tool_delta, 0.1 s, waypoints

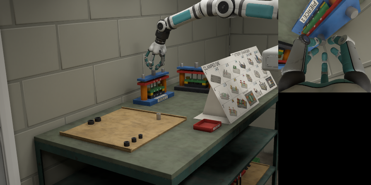R 69 336 2051, -27 93 26, -67 -38 64, 38, tips 0 -27 146, 26 -8 146, 16 21 146, -16 22 146, -25 -8 146. Base. Camera 544, -1 23 97, 100 4 0

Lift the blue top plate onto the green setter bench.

R500493519500500500501t500501499i500500500m500500500r500500500l500500500 B499499500
